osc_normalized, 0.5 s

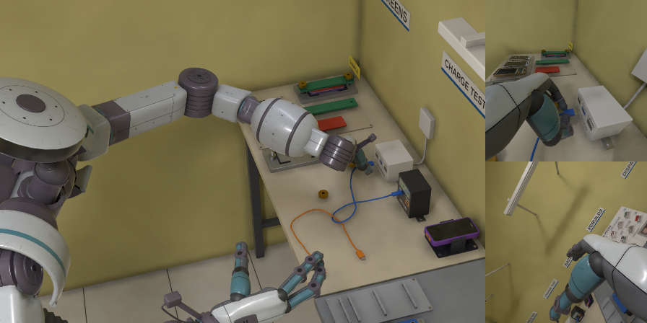R 636 -288 502, 30 95 8, 95 -31 5, 119, tips 21 -14 152, 30 130 154, 6 130 155. L 887 526 39, 53 17 -83, 31 -95 0, 3, tips 25 -40 133, 27 -71 136, 9 -56 81. Base. Camera 668 -1231 1483, -7 78 -63, 100 3 -7

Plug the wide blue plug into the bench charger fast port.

[0.000, 0.000, 0.000, 0.000, 0.000, 0.000, -1.00, 0.000, 0.000, 0.000, 0.000, 0.000, 0.000, 0.000, 0.000, 0.000, 0.076, 0.018, -0.006, 0.004, 0.049, 0.016, 1.00, 0.006, -0.010, -0.006, 0.004, 0.014, -0.001, 0.000, 0.000, -0.007, 0.000, 0.000, 0.000]
